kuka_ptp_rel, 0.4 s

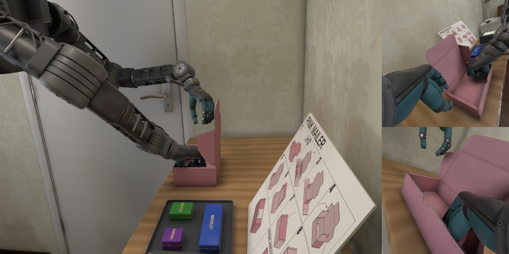R joints 63 25 -116 84 -11 -36 110, 529 -17 835, 20 18 -96, 89 38 25, 0, tips 21 44 80, 17 47 124, 6 44 75, -10 40 66. L joints 26 34 -31 89 69 -59 -25, 560 154 971, -6 -22 -97, -68 72 -12, 31, tips 15 -24 125, 21 -70 125, 4 -70 125, -13 -70 122. Torso joints 659. Base. Camera 535 -976 1283, -1 96 -28, 100 -1 -7

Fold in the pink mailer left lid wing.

L: PTP_REL {A1 -0.40, A2 -1.29, A3 2.26, A4 3.74, A5 -11.04, A6 2.42, A7 20.75}
L: GRIP(31.0)
